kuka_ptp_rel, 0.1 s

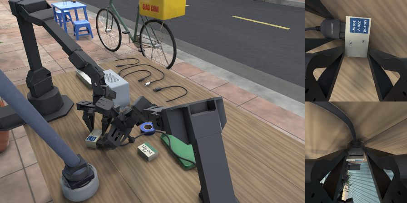R joints 71 36 86 52 42 -90, 140 98 28, -37 57 -74, -82 -58 -3, 33. L joints 64 3 129 25 45 82, 143 161 27, -23 -20 -95, -58 81 -3, 40. Camera -115 -482 577, 52 66 -54, 78 -63 -1

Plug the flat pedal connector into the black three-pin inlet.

R: PTP_REL {A1 0.05, A2 0.16, A3 -0.08, A4 0.56, A5 -0.03, A6 -0.20}
R: GRIP(28.6)
L: PTP_REL {A1 0.02, A2 0.00, A3 0.00, A4 0.05, A5 -0.01, A6 -0.08}
L: GRIP(35.1)
